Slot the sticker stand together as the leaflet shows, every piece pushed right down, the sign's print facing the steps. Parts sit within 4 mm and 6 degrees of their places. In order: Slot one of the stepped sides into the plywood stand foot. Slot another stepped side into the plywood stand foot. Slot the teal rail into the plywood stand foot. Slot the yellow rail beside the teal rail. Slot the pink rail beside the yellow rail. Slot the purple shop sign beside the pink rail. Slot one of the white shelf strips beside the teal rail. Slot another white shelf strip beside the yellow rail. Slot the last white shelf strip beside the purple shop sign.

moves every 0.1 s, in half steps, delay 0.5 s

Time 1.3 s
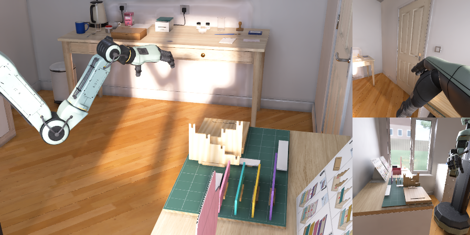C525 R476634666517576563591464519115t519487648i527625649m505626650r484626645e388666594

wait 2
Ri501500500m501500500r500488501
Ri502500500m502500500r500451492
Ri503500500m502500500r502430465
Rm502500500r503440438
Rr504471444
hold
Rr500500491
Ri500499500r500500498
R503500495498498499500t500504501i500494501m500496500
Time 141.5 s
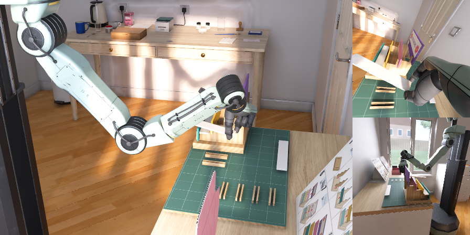C525 R546662576490598518564492576016t520532648i521580650m509554576r487552568e465653551

R491494522499536502500
R494500524499534502500
R494500524499534502500
R494500524497536501500
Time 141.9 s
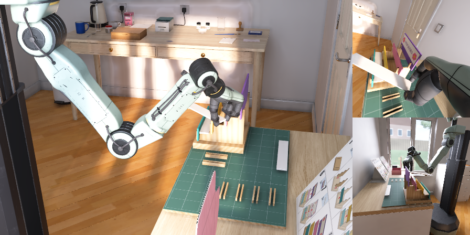C525 R537653580495598520583493555016t520532648i521580650m509554576r487552568e457659555

R494500524497536501500
R494500524500536500500
R494500524500536500500
R494500524497536501500
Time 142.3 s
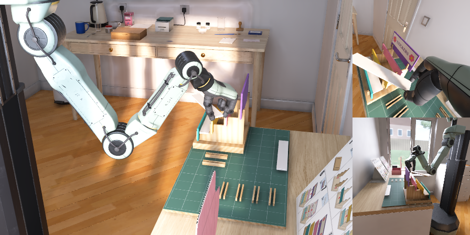C525 R535652586499598521595494530016t520532648i521580650m509554576r487552568e452662560

R494504524497532501500
R495508522498530499500
R496512516500524500500
R497516510500514500500
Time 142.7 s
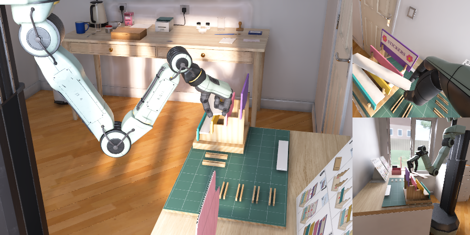C525 R534652591505598520600495502016t520532648i521580650m509554576r487552568e448664567

R500516504500508500500
R501514503
hold
hold
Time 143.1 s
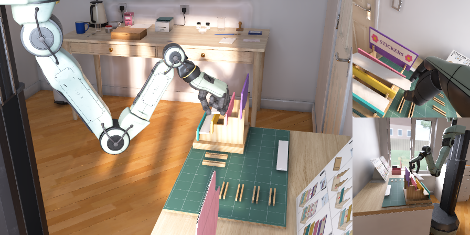C525 R533653596509598517597495478016t520532648i521580650m509554576r487552568e445665574

hold
hold
R500500500
hold
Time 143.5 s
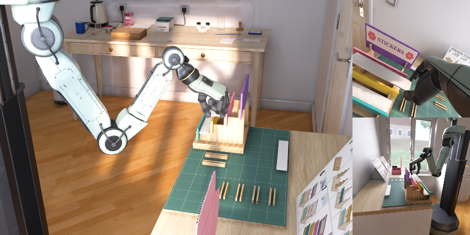C525 R533656597510598516596495472016t520532648i521580650m509554576r487552568e443666575

hold
R500500500497500501500
R501502503
R503504506496498503500
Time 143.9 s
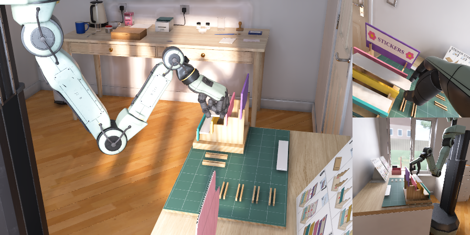C525 R533656597510598516596495472016t520532648i521580650m509554576r487552568e442666575

R505504507494498503500
R506504510494498503500
R504504509495500502500
R504506505495502502500
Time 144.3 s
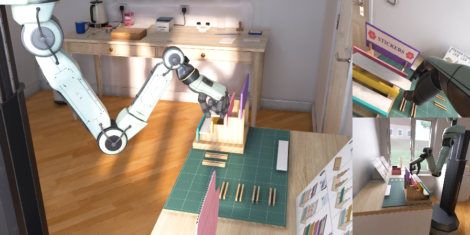C525 R533656597510598515596495472016t520532648i521580650m509554576r487552568e442666575

R501508503497504501500
R499510502
R500510500
R503510499
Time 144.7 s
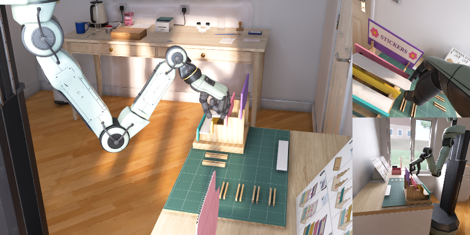C525 R534658598507599511596496474016t520532648i521580650m509554576r487552568e444665577

R503510499t505528491
R503510499501498498500
R503510499503498499500
R501510498503498499500
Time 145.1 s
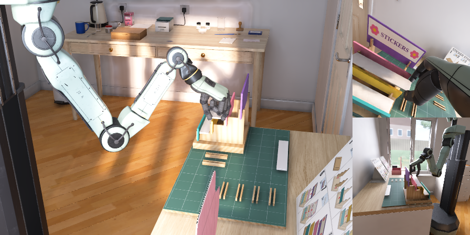C525 R534660599507599509596496472016t520532648i521580650m509554576r487552568e444665578

R501510498503498499500
R501510498504500500500
R501510498504500500500
R500510500504500497500
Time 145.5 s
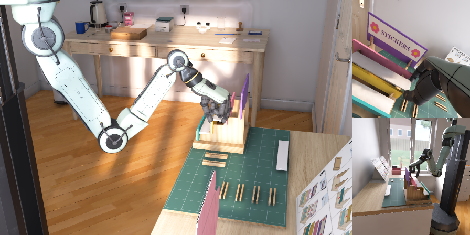C525 R535662599507599510596496473016t521532649i521580650m509554576r487552568e442666577

R500510500504500497500
R499510502
R499508502499502502500
R501504503495502502500
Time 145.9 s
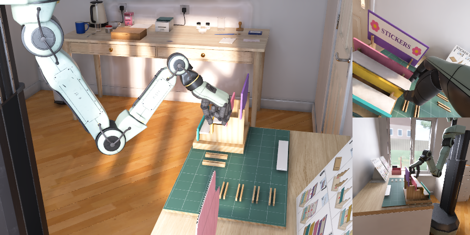C525 R535664599507599512596497474016t521532649i521580650m509554576r487552568e441667575

R501500503493500501500
R501500503493500501500
hold
hold
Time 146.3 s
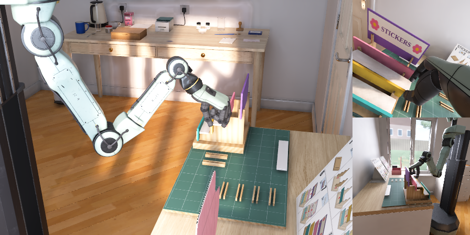C525 R535666599507599514596496474016t521532649i521580650m509554576r487552568e439668574

hold
Rt502517495i502483495
Rt500503499i500497499
Rt500499500i500501500
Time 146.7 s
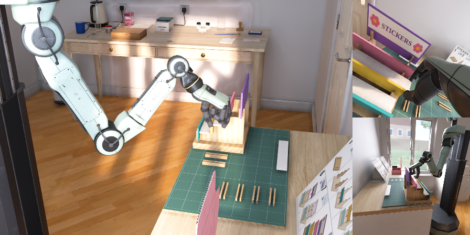C525 R535667599507599509596496474016t521532649i521580650m509554576r487552568e440667576

hold
Rt501500500
Rt501500500i500501500
Rt501496500i500504500
Rt500493500i499507500m500499505r500498505
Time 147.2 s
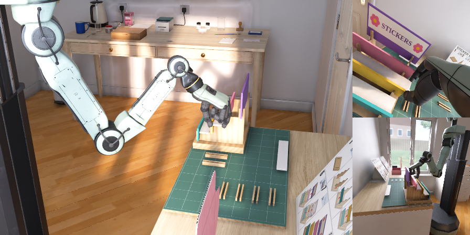C525 R535667599507599509596496474018t521530648i520581650m509554576r487552568e440667576

Rt499494500m500498509r500497508
Rt499498500i499502500m499498509r500497508
Rm499500507r500499506
Rt499501500m499500505r500499504
Rm500500503r500500503
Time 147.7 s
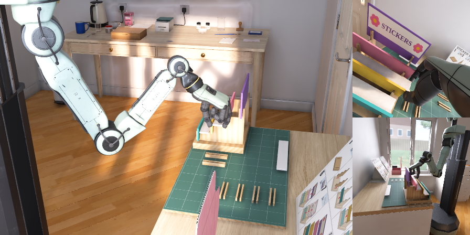C525 R535667599507599509596496474021t521529649i521583650m509554576r487552568e440667576

R500500500502500501500m500500502
R499500497506498501500
R499502493515498497500
R499504488525500495500
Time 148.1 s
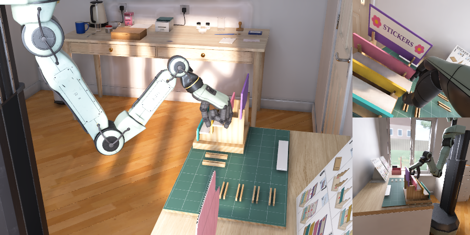C525 R535667599507599509596496474027t520524649i520588650m508552586r487549576e440667576

R499506486531500496500
R502506483530498495500
R509506482524498497500
R517504484517500498500
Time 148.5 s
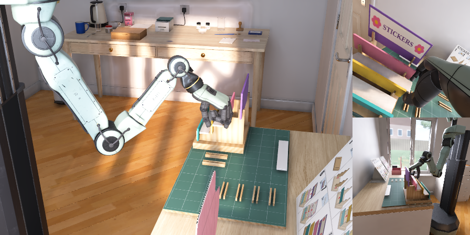C525 R535667599506599511597497474027t520524649i520588650m508552589r487549579e440667575

R524504488
R528502494
R521502502
R513500509
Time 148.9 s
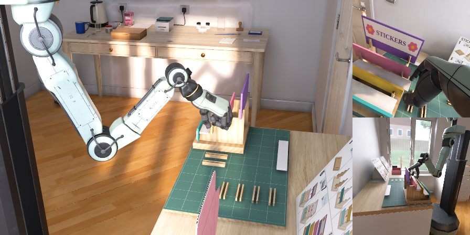C525 R536668597510594532597499475027t520524649i520588650m508552589r487549579e435670569

R509498514
R505498512
R502500510
R501502507
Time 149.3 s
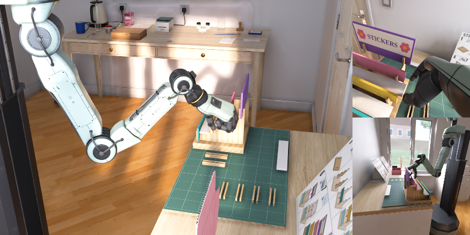C525 R540668595510592539597500475027t519524649i520588650m508552589r487549579e436670567

hold
hold
hold
hold
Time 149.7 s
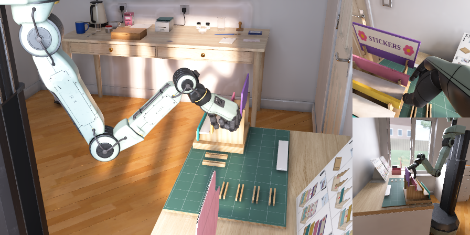C525 R543668597510592539597500475027t519524649i520588650m508552589r487549579e438669568

R500500496
R497498492
R493492483
R491486475
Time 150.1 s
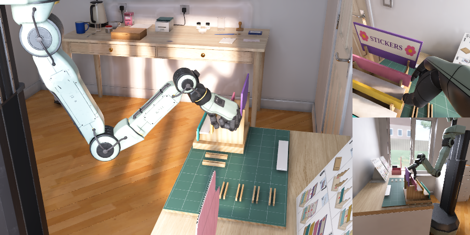C525 R543669598510592538597500475027t519524649i520588650m508552589r487549579e438669568

R493482471499500497500
R496482469497502494500
R505484469489504490500
R514492473483504484500
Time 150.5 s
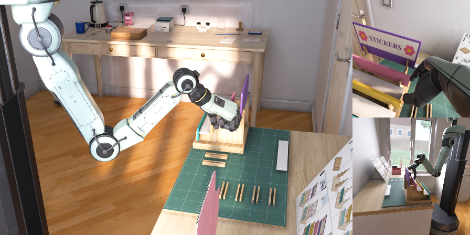C525 R542668597510592538597500475027t519524649i520588650m508552589r487549579e438669568

R522502480479504480500
R530512482478506477500
R537518481479506475500
R543520478479506475500
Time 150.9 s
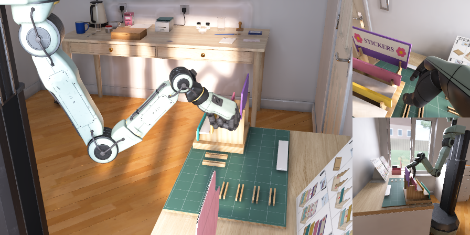C525 R541664590514592536596495474027t519524649i520588650m508552589r487549579e437669566

R553524472480506478500
R563526466482506482500
R572528461489504490500
R577530457496502500500
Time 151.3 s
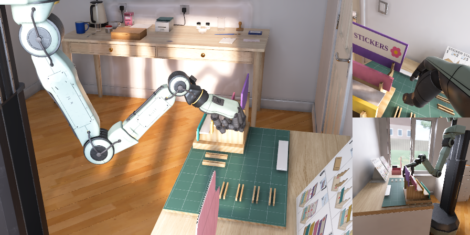C525 R548665584529593521593477472027t519524649i520588650m508552589r487549579e433671567

R577528457502500510500
R573524460507498517500
R567520463512498524500
R558518467513498527500
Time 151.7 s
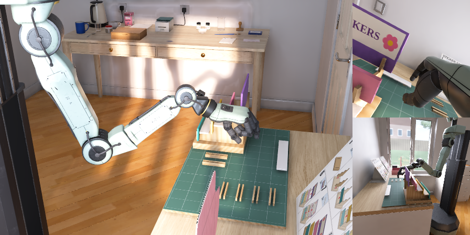C525 R561671577543590507588461473027t519524649i520588650m508552589r487549579e432671567

R548512473511496526500
R539510478510496523500
R526506484508500515500
R514504491504500509500
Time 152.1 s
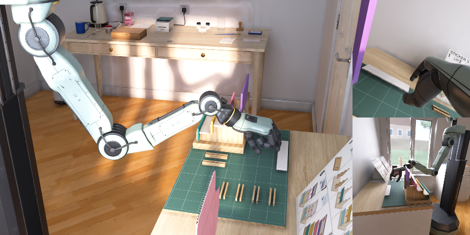C525 R577677568533594509592470473027t519524649i520588650m508552589r487549579e447665564

R506500497502500505500
hold
hold
hold
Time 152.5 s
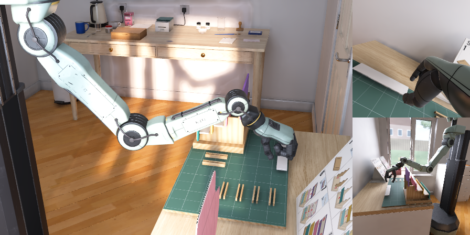C525 R586680562514597518596491474027t519524649i520588650m508552589r487549579e464654560

hold
R501508498502500501500
R501518498504498505500
R501530498506498505500
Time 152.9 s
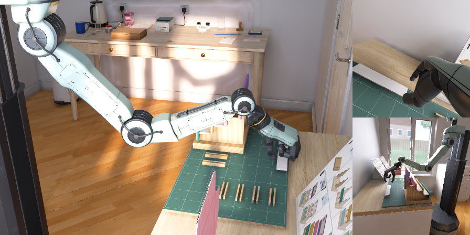C525 R587680562511597519596494474027t519524649i520588650m508552589r487549579e468651559

R503538499506500505500
R502538501
R500528500501500503500
R497518501
R500510500
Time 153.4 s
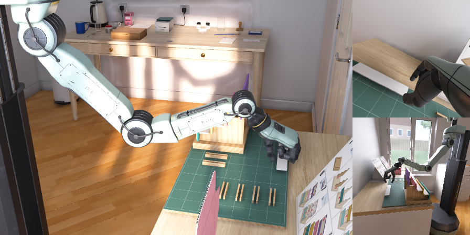C525 R587682562509597521597496474027t519524649i520588650m508552589r487549579e469650558

hold
hold
R500500500
R499498502t500501500
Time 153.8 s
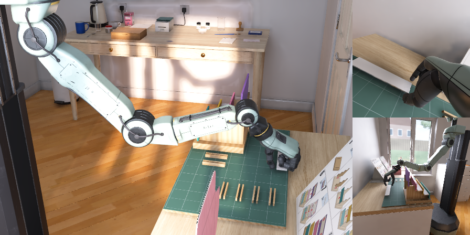C525 R588690562506597524597500474027t519524649i520588650m508552589r487549579e469650557

hold
R500496500
hold
hold
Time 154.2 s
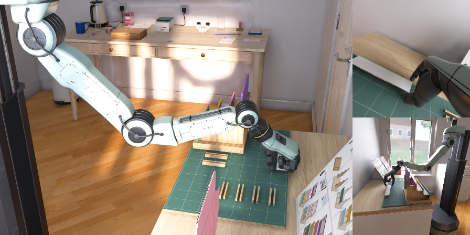C525 R587691562506597524597501474027t520524649i520588650m508552589r487549579e469650557

R500502500
R500504500
hold
hold
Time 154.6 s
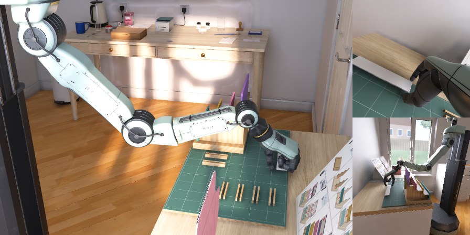C525 R587691562506597524597500474026t520525649i520588650m508552589r487549579e469650558

R500498500
hold
hold
hold
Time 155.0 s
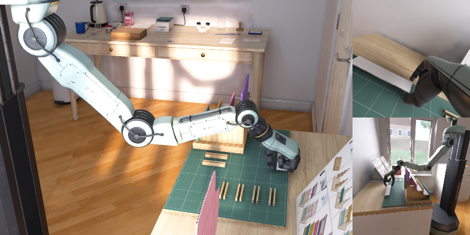C525 R587691562506597524597500474026t520525649i520588650m508552589r487549579e469650557

Rt500503500i500495500
Rt500505500i500494500
Ri501494500
Rt500504500i501493500
Rt500504500i501493500
Rt499500500i500497499
Rt500510498i501489497m500500499r500500499
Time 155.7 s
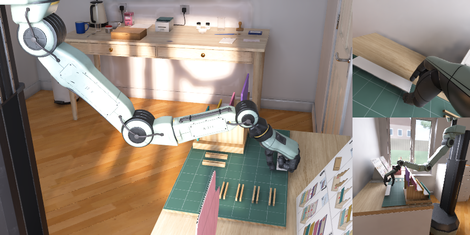C525 R587691562506597524597500474024t520526649i520586650m508552589r487549579e469650557

Rt502521494i503479493m500500496r500500496
Rt503529491i504474491
Rm500500496r500500496
Rt502528492i504473491m500500496r500500497
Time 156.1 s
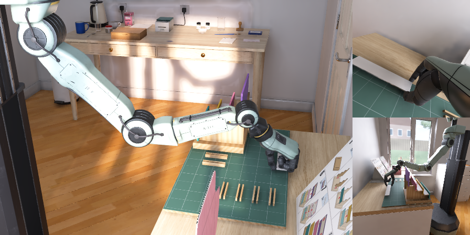C525 R587691562506597524597500474018t520529649i521581651m508552589r487549579e469650557

Rm500500496r500500497
Rm500500496r500501497
hold
Rm500500496r500501497
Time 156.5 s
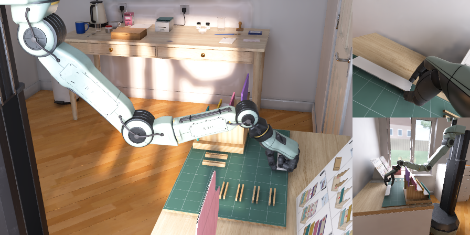C525 R587691562506597524597500474015t520531648i520579650m508552585r487549576e469650557

R500498500501500498500
R500494500503500499500m500501497r500501497
R500486500505500498500
R499476497508500497500
